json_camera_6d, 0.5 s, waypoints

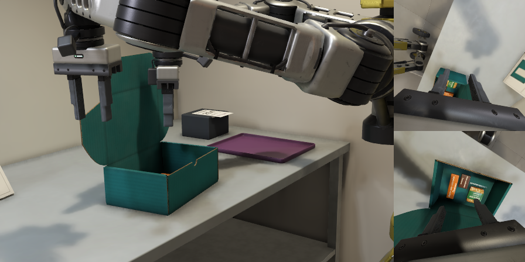R -64 -30 1179, 0 98 21, 3 21 -98, 65. L -186 -32 928, 5 96 29, -93 -6 36, 44. Base. Camera 406, -3 -97 -23
{"right": {"position": [-0.064, -0.030, 1.179], "rotation": [1.000, -0.004, 0.025, 0.025, 0.211, -0.977], "gripper": 0.065}, "left": {"position": [-0.186, -0.032, 0.928], "rotation": [-0.361, 0.286, -0.888, -0.932, -0.065, 0.358], "gripper": 0.044}, "base": [0.000, 0.000, 0.000]}

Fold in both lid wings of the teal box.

{"right": {"position": [-0.035, -0.069, 1.211], "rotation": [0.921, -0.071, 0.384, 0.390, 0.187, -0.902], "gripper": 0.059}, "left": {"position": [-0.185, -0.032, 0.929], "rotation": [-0.355, 0.285, -0.890, -0.934, -0.061, 0.353], "gripper": 0.044}, "base": [0.000, 0.000, 0.000]}
